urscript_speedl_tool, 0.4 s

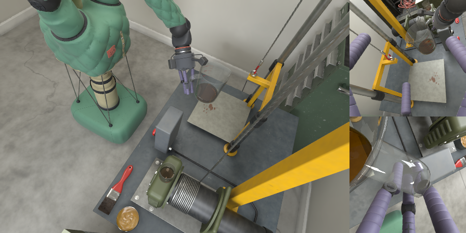R 130 648 517, 23 71 -67, -28 -61 -74, 16. L 246 384 841, -15 26 -95, -98 9 18, 102. Camera 964, 10 85 51, 99 -11 0

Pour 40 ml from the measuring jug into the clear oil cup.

speedl(in_tool([-0.090, 0.212, -0.021, 0.01, -0.03, -0.07]), a=5) # right
rq_move(254) # right
speedl(in_tool([0.000, 0.000, 0.000, 0.00, 0.00, 0.00]), a=5) # left
rq_move(0) # left
